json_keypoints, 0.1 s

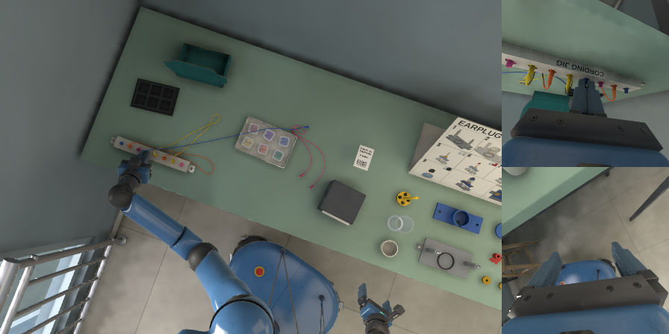R 298 -183 766, 48 7 -87, -2 -99 -10, 94. L 244 750 847, 59 28 -75, -42 91 1, 5. Base. Camera 303 349 2245, 8 6 -99, 57 -82 0
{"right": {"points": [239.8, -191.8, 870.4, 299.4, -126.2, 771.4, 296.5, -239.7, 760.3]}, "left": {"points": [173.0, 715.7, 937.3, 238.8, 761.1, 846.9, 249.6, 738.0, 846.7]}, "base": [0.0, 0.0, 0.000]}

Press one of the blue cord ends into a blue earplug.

{"right": {"points": [239.8, -191.5, 870.4, 299.4, -126.0, 771.3, 296.6, -239.4, 760.2]}, "left": {"points": [172.0, 714.8, 925.7, 238.4, 757.5, 834.7, 246.8, 739.3, 834.6]}, "base": [0.1, -0.1, 0.000]}
